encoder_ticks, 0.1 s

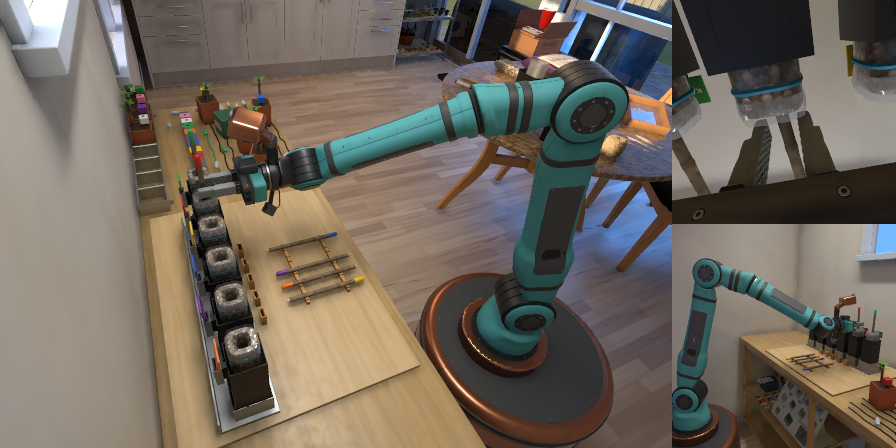R joints 9 8 110 131 39 -140, 898 -19 997, 94 34 -1, -34 94 -4, 26. Camera 696 626 1490, -9 -74 -67, -100 5 8
2147,2139,3303,3534,2495,450,26

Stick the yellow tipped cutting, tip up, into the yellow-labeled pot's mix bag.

2158,2119,3326,3524,2504,456,26
